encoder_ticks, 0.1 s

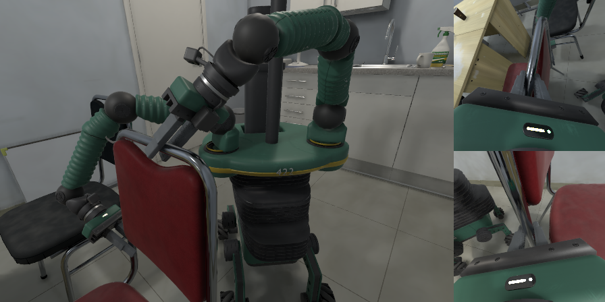R joints 71 69 -1 78 37 82 16, 317 -473 515, 36 75 -55, 92 -38 9, 22. L joints -26 36 28 65 21 54 73, 425 -327 864, -7 -69 -72, -60 60 -52, 22. Torso joints 325. Base. Camera 825 -217 1029, -92 5 -39, 7 100 -3
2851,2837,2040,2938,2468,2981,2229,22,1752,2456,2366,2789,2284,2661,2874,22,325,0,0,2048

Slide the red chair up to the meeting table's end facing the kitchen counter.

2860,2839,2044,2941,2469,2979,2212,0,1743,2469,2364,2766,2275,2674,2871,0,325,7,-10,2043
